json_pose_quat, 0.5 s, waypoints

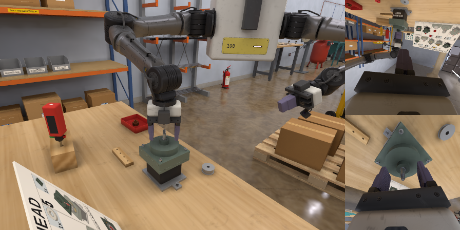R 525 -350 158, 0 0 -100, -3 100 0, 64. L 442 39 230, 23 -88 -43, 97 25 0, 0. Base. Camera 1073 -327 467, -91 0 -41, -1 100 2
{"right": {"position": [0.525, -0.350, 0.158], "rotation": [0.000, -0.014, 1.000, 0.000], "gripper": 0.064}, "left": {"position": [0.442, 0.039, 0.230], "rotation": [0.424, 0.517, 0.668, -0.327], "gripper": 0.000}, "base": [0.000, 0.000, 0.000]}

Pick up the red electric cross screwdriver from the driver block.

{"right": {"position": [0.512, -0.432, 0.223], "rotation": [0.001, -0.015, 1.000, 0.001]}, "left": {"position": [0.442, 0.038, 0.230]}}
